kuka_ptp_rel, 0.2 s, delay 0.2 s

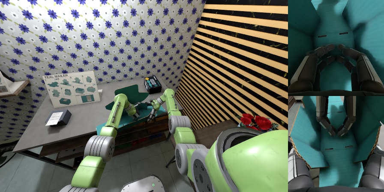R joints 18 25 37 23 93 -129 28, 582 -175 834, -4 76 -64, 100 5 0, 126, tips 18 -82 141, 18 80 142, -18 73 145, -18 -74 145. L joints -21 20 50 22 53 -100 51, 581 -99 825, 1 -41 -91, -100 0 -1, 6, tips 18 11 146, 18 -11 147, -18 -11 146, -18 10 146. Torso joints 674. Base. Camera 110 -24 1524, 69 -20 -70, -28 -96 0

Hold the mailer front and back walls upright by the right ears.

R: PTP_REL {A1 -0.05, A2 1.41, A3 -1.86, A4 -0.36, A5 -0.72, A6 0.97, A7 -1.17}
R: SET_thumb({thumb_x 0.0, thumb_y -2.0, thumb_z -1.6})
R: SET_index({index_x 0.0, index_y 2.4, index_z -1.7})
R: SET_middle({middle_x 0.0, middle_y 1.9, middle_z -0.5})
R: SET_ring({ring_x 0.0, ring_y -2.1, ring_z -1.8})
L: GRIP(6.5)
L: SET_ring({ring_x 0.0, ring_y 1.3, ring_z 0.2})
